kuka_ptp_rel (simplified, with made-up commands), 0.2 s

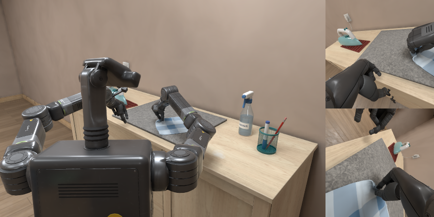R joints 93 21 -57 56 63 -66 -29, 756 -161 35, 29 -22 -93, 64 77 2, 0, tips 14 39 126, 17 52 126, 6 44 64, -10 41 57, -22 41 51. L joints 107 22 -84 70 75 -62 57, 692 29 64, -2 -34 -94, -100 3 2, 23, tips 15 -20 124, 15 -73 126, 6 -44 75, -10 -40 66, -21 -39 60. Torso joints 160. Camera -501 -185 566, 94 1 -35, 1 -100 -2

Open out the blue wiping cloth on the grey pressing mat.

R: PTP_REL {A1 0.41, A2 1.64, A3 0.58, A4 2.47, A5 0.39, A6 -1.74, A7 0.64}
R: SET_thumb({thumb_x -1.0, thumb_y -3.0, thumb_z 1.0})
R: SET_index({index_x -1.0, index_y 4.0, index_z 1.0})
R: SET_middle({middle_x 0.0, middle_y 0.2, middle_z 1.8})
R: SET_ring({ring_x 0.1, ring_y 1.9, ring_z -0.9})
R: SET_little({little_x -0.2, little_y -0.6, little_z 1.2})
